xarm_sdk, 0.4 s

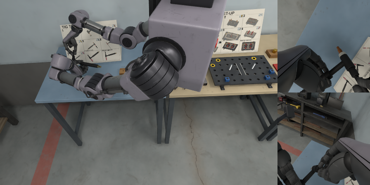R 686 -117 1122, -16 25 -95, 92 38 -6, 0, tips 14 39 124, 21 55 125, 5 53 125, -12 43 56, -28 40 51. L 630 -94 1067, 5 -95 -30, -4 -30 95, 14, tips 16 -31 124, 22 -60 126, 5 -60 125, -12 -59 122, -30 -55 109. Base. Camera -70 531 1803, 29 -56 -78, -92 -38 -7
right.set_servo_cartesian([686.4, -117.2, 1121.6, -176.7, -17.2, 111.5])
right.set_gripper_position(3)
right.move_thumb(14.4, 38.7, 124.0)
right.move_index(21.1, 54.8, 125.3)
right.move_middle(5.0, 53.2, 124.9)
right.move_ring(-11.7, 42.5, 55.8)
right.move_little(-27.8, 40.3, 50.8)
left.set_servo_cartesian([629.9, -93.9, 1066.8, 107.5, -3.2, 2.2])
left.set_gripper_position(127)
left.move_thumb(15.8, -30.8, 124.0)
left.move_index(21.6, -60.5, 125.5)
left.move_middle(5.0, -59.9, 125.1)
left.move_ring(-11.8, -59.1, 121.6)
left.move_little(-29.8, -55.2, 109.3)
base.move(0.0, 0.0, 0.0)

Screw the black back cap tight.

right.set_servo_cartesian([686.6, -117.6, 1122.7, -171.2, -21.1, 95.7])
right.set_gripper_position(0)
right.move_thumb(16.8, 52.8, 119.6)
right.move_index(20.1, 47.3, 122.4)
right.move_middle(5.0, 47.2, 122.2)
right.move_ring(-11.6, 42.5, 55.7)
right.move_little(-27.4, 39.5, 51.4)
left.set_servo_cartesian([629.7, -93.5, 1067.0, 107.5, -3.3, 2.2])
left.set_gripper_position(0)
left.move_thumb(20.3, -67.8, 106.0)
left.move_index(19.6, -36.5, 114.6)
left.move_middle(5.0, -48.1, 119.3)
left.move_ring(-12.8, -56.2, 120.7)
left.move_little(-30.2, -55.0, 109.3)
